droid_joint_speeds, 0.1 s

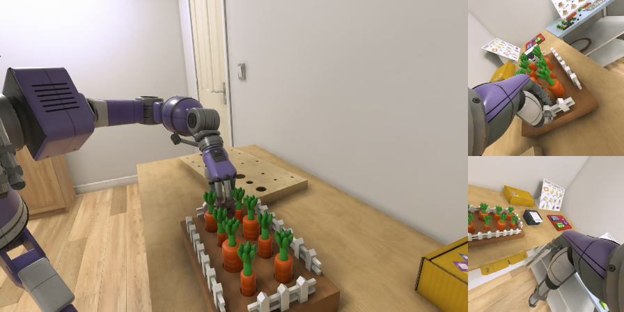R joints 157 20 -79 131 -87 100 -70, 355 16 282, 0 0 -100, 100 0 0, 96, tips 15 -12 123, 21 106 124, 4 106 125, -13 107 122. L joints -26 78 56 117 93 -52 -16, 429 379 76, 2 -2 -100, -87 49 -3, 14, tips 14 -33 124, 24 -62 125, 6 -61 125, -10 -43 56. Torso joints 307. Base. Camera 781 -59 391, -53 78 -32, 84 55 -5

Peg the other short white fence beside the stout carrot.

[0.00, 0.00, 0.00, 0.00, 0.00, 0.00, 0.00, 0.00, 0.000, 0.000, 0.000, 0.000, 0.000, 0.000, 0.000, 0.000, 0.000, 0.000, 0.000, 0.000, 0.00, 0.00, 0.00, 0.00, 0.00, 0.00, 0.00, 0.82, 0.009, 0.014, 0.000, 0.000, 0.000, 0.000, 0.000, 0.000, 0.000, 0.000, 0.010, 0.040, 0.000, 0.000, 0.000, 0.00]
